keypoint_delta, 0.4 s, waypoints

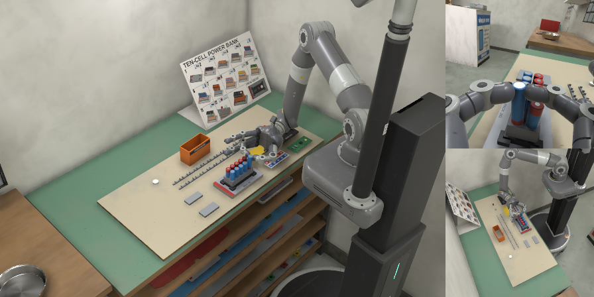R 94 1165 1376, -57 3 -82, -82 -9 57, 10, tips 0 -18 157, 30 95 176, 0 15 160, -30 95 176. Base. Camera 1278, 0 63 77, 100 0 0

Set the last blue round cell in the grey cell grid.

R496510504492493506508499494t500508495i500500500m500487493r500500500 B500500500
